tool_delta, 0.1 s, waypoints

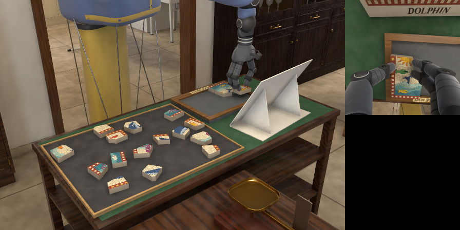R 288 638 1520, 0 100 0, -79 0 -61, 38, tips 0 -29 177, 15 32 178, -15 32 178. Camera 710, -1 46 89, 100 2 0

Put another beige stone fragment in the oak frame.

R499500505500500502485t500513496i500490498m500489497
